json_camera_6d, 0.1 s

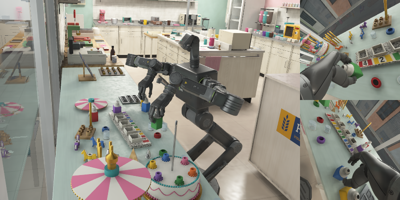R -24 -19 1855, -4 94 35, -64 25 -73, 53, tips 15 13 124, 23 82 126, 6 81 125, -10 40 66, -22 39 60. L 36 97 1447, -4 94 35, 74 -20 64, 39, tips 15 -20 124, 24 -73 126, 6 -74 126, -10 -42 56, -22 -41 51. Base. Camera 724, 5 -94 -35
{"right": {"position": [-0.024, -0.019, 1.855], "rotation": [0.770, 0.255, -0.585, -0.636, 0.246, -0.731], "gripper": 0.053, "thumb": [0.015, 0.013, 0.124], "index": [0.023, 0.082, 0.126], "middle": [0.006, 0.081, 0.125], "ring": [-0.010, 0.040, 0.066], "little": [-0.022, 0.039, 0.060]}, "left": {"position": [0.036, 0.097, 1.447], "rotation": [-0.675, -0.283, 0.682, 0.737, -0.203, 0.645], "gripper": 0.039, "thumb": [0.015, -0.020, 0.124], "index": [0.024, -0.073, 0.126], "middle": [0.006, -0.074, 0.126], "ring": [-0.010, -0.042, 0.056], "little": [-0.022, -0.041, 0.051]}, "base": [0.000, 0.000, 0.000]}

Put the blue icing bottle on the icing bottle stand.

{"right": {"position": [-0.026, 0.010, 1.867], "rotation": [0.771, 0.254, -0.585, -0.636, 0.246, -0.732], "gripper": 0.047, "thumb": [0.015, 0.017, 0.124], "index": [0.023, 0.079, 0.125], "middle": [0.006, 0.079, 0.125], "ring": [-0.010, 0.040, 0.065], "little": [-0.021, 0.039, 0.060]}, "left": {"position": [0.035, 0.096, 1.447], "rotation": [-0.675, -0.283, 0.682, 0.737, -0.203, 0.645], "gripper": 0.024, "thumb": [0.016, -0.034, 0.122], "index": [0.023, -0.066, 0.124], "middle": [0.006, -0.067, 0.124], "ring": [-0.011, -0.042, 0.056], "little": [-0.021, -0.041, 0.051]}, "base": [0.000, 0.000, 0.000]}
